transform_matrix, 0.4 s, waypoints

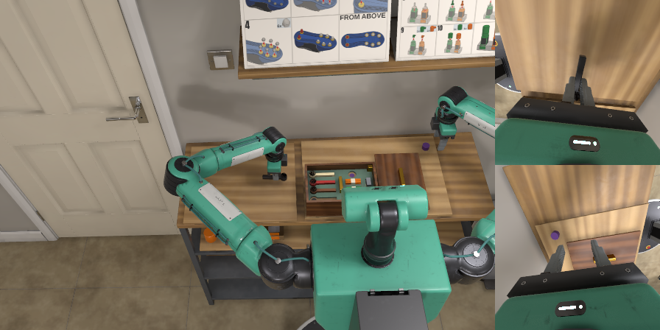R 633 -331 157, 0 0 -100, -100 2 0, 53. L 575 258 71, 0 0 -100, 100 -7 0, 11. Base. Camera -534 214 1637, 59 8 -80, 1 -100 -9
right matrix: -0.018 -1.000 -0.003 0.633 -1.000 0.018 0.001 -0.331 -0.001 0.003 -1.000 0.157; gripper: 0.053
left matrix: 0.067 0.998 0.002 0.575 0.998 -0.067 0.000 0.258 0.000 0.002 -1.000 0.071; gripper: 0.011
base: 0.000 0.000 0.000

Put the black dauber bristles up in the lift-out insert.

right matrix: -0.019 -1.000 -0.003 0.633 -1.000 0.019 0.001 -0.331 -0.001 0.003 -1.000 0.156
left matrix: 0.497 0.868 0.001 0.558 0.868 -0.497 -0.001 0.234 0.000 0.002 -1.000 0.102; gripper: 0.000
